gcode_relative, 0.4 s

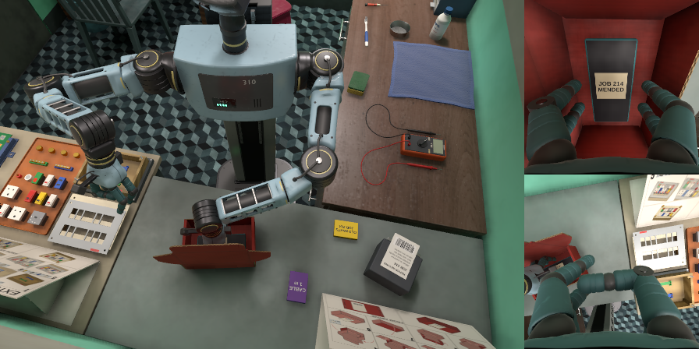R 423 -302 1081, 32 -12 -94, -34 -94 0, 0, tips 18 -30 131, 19 -21 84, -19 30 131, -19 -30 131. L 457 -66 847, 0 0 -100, -100 -6 0, 80, tips 18 48 131, 19 -48 131, -19 -48 131, -19 48 131. Base. Camera 748 105 1834, -47 -4 -88, -3 100 -3

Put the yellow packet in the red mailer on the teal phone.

T2 G91 G1 X-6.3 Y45.3 Z50.9 A0.3 B0.0 C-1.3 S79.4
